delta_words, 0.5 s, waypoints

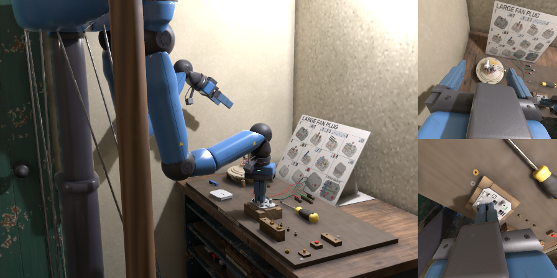R 161 560 1508, 0 100 2, 94 1 -35, 7. L 53 290 1890, 70 64 32, 41 0 -91, 94. Base. Camera 638, 0 23 97, 100 2 0

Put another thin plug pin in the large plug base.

R right 2 up 20 near 20 ccw 12 tipright 1 open 11 L right 0 B500500500
